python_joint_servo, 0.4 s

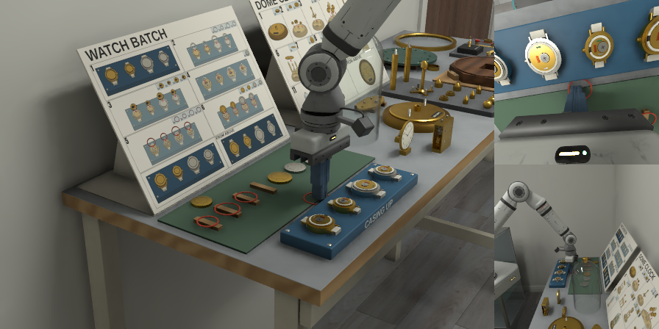R joints -37 39 107 0 34 25, 471 312 16, -1 -1 -100, -20 98 -1, 0. Torso joints 530. Camera -326 1073 565, 73 -55 -41, -61 -80 -1
arm.servo_j([-0.648, 0.683, 1.871, 0.001, 0.601, 0.442])
arm.gripper.move(0.000)
torso.move(0.530)

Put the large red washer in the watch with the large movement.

arm.servo_j([-0.648, 0.675, 1.868, 0.004, 0.610, 0.439])
arm.gripper.move(0.005)
